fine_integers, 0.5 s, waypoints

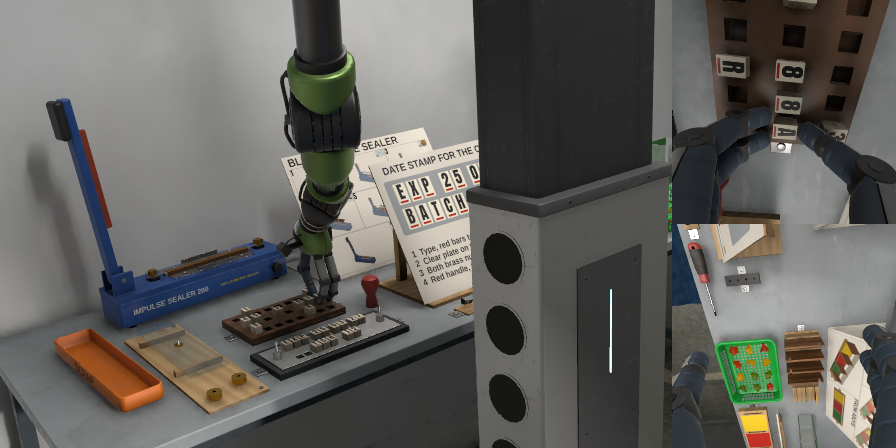R 529 -683 361, 0 0 -100, 100 0 0, 126, tips 0 -75 146, 12 74 147, -12 74 147. L 527 -14 27, 0 0 -100, 100 0 0, 22, tips 0 20 145, 12 -19 147, -12 -19 146. Base. Camera -760 778 605, 80 -53 -28, -57 -82 -9
52901,-68321,36137,-22197,-22192,11,12610,0,-7484,14559,1151,7362,14675,-1151,7362,14675,52727,-1396,2741,-22204,-22219,-5,2167,0,2013,14538,1152,-1874,14676,-1152,-1854,14642,0,0,0

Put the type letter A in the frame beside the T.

52906,-68323,36128,-22200,-22197,30,12610,0,-7483,14560,1151,7360,14675,-1152,7360,14675,52788,-1386,2786,-22204,-22219,-3,68,0,1411,14386,1152,-1290,14526,-1151,-1345,14579,8,6,2
